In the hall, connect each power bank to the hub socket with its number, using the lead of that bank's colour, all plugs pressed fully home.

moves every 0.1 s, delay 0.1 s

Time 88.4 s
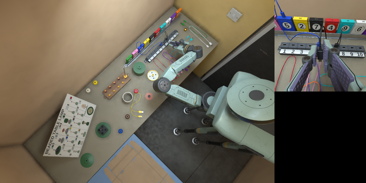C577 R568814423439554558568497573012e540774324

R469495519513501515500
R471500521512500514500
R472504524512500514500
R473506524512501514500
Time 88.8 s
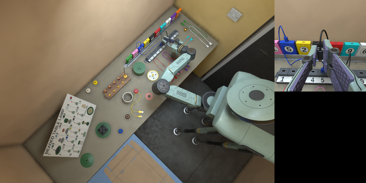C577 R554813432430528566569498573012e540777325

R474508524512501514500
R476510524512500513500
R481512520507500508500
R485513515502501503500
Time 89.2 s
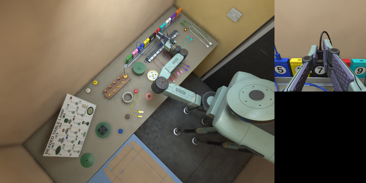C577 R544816441428504569569499572012e539783329

R486512513
R487513513e502505507
R491512509e502505507
R494509505
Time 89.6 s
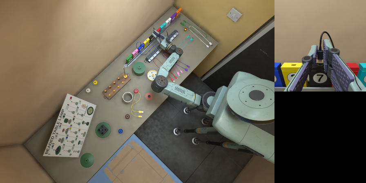C577 R537822448428500570570500572012e540788333

R497505502
R500502501
hold
hold
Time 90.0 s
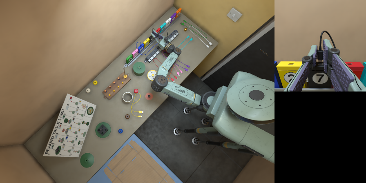C577 R536824449428501570570500572012e540788333

R500501500
R500502500
R500504500
R500506500
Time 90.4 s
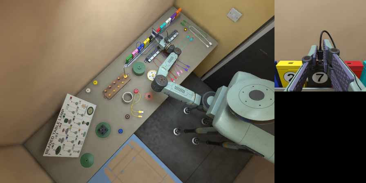C577 R536825449428501570570500572012e540789333

R500505500
R499505500
R499508500499499499500
R500511500498499498500
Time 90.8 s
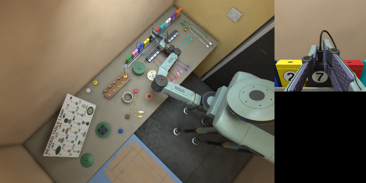C577 R536825449428499570570499572012e540790334

R500514500
R500517500497500497500
R500520500
R499523500495500496500
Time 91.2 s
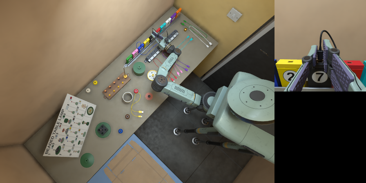C577 R536825449428498569569499572012e540791334

hold
hold
R499512501495500496500
R499502501496500497500
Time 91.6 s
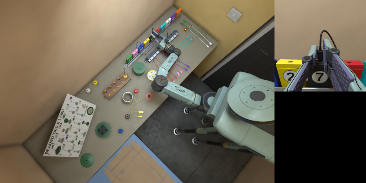C577 R536825449428498569569499572012e540791334

R500497500
R500494500
hold
R500499500
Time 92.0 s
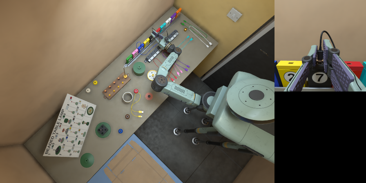C577 R536823449428502569569500572012e540789333

hold
hold
hold
R501501499501501501500
R501502498502501501500
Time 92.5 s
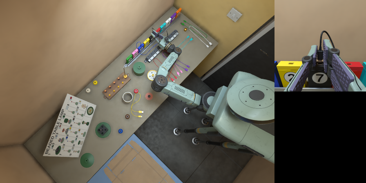C577 R536823449428502569569500572012e540789333

R501504499
R500505500501500500500e501500502
R499504500
R499504500
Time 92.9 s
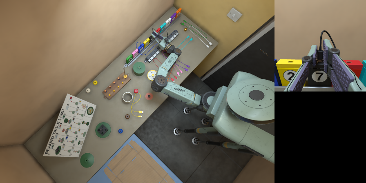C577 R537825449429499570570499571012e540790333

R499504500
R499505500
hold
hold
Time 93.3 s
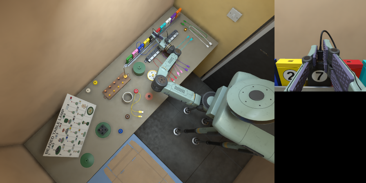C577 R537825449429498570570499571012e540790334

hold
R499506500499500499500
R499509500
R499512500498500498500
R499515500
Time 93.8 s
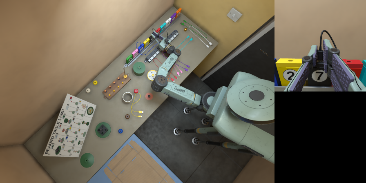C577 R537825449429498570570498571012e539791334

R499518500496500497500
R499521500
hold
hold
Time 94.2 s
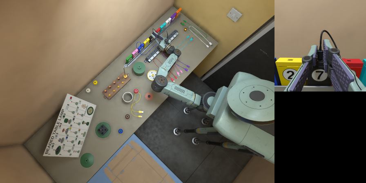C577 R537826449429497570570498571012e539792334

hold
hold
R499521500495500496500
R499523500495500495500
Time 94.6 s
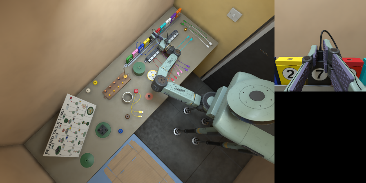C577 R537827449429497570570498571012e539792334

R499524500
hold
hold
R499512500496500497500
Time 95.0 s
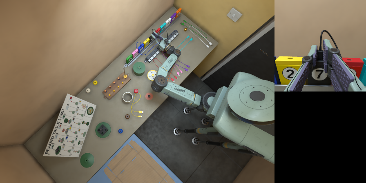C577 R537827448429497570570498571012e539793334

R499502500497500498500
R500499500498500499500
R500499500
hold
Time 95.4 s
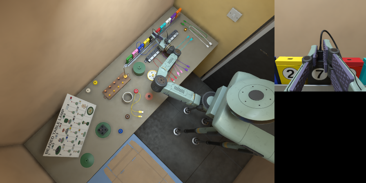C577 R537826449429499570570498571012e539791333

hold
R500499500500500500512
hold
hold
hold
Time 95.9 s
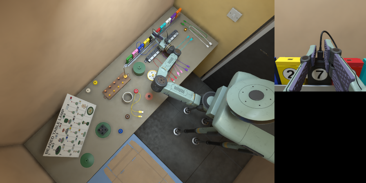C577 R537826449429499570570498571024e539791333

hold
hold
R505499495
R514496486
R524492477e499490494
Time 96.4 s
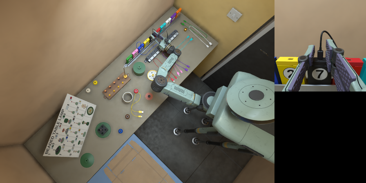C577 R538826448429499570570498571024e539791333

R530488470
R532487466499499500500
R530487463
R519488459
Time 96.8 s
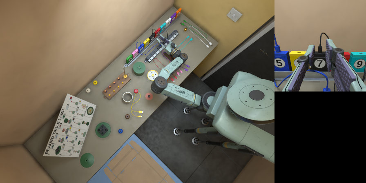C577 R552820433429500570570499571024e538785328

R501492456499500500500
R483496457e495484455
R469501463
R460504470
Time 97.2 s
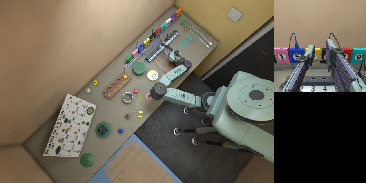C577 R552817417429501570570500571024e536781315

R455507480499499499500
R454509495
R455511511
R458513524
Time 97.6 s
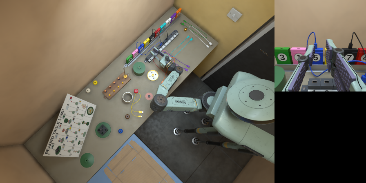C577 R530820409428502570570500572024e536779296

R462513531499500500500e497509517
R470511529e498507519
R479507522
R487504514
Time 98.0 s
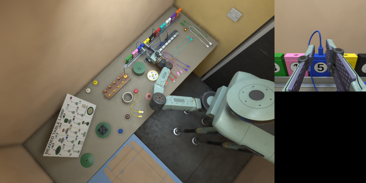C577 R515826421428502569569500572024e535783302

R491502509
R496501506
hold
R500500501
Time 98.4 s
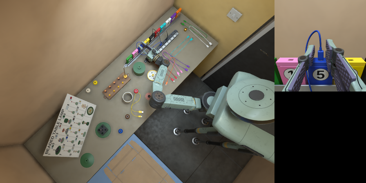C577 R512826425428503570570500572024e534784304

hold
hold
R500500500500500500476
hold
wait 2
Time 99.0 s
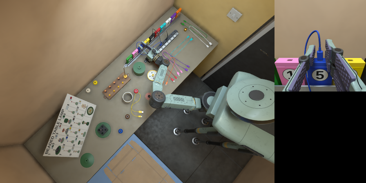C577 R512826425428503570570500572015e534784304

hold
hold
hold
hold
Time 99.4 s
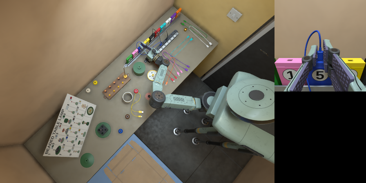C577 R512826425428503570570500572012e534784304

hold
hold
R500504500499500499500
R500507500
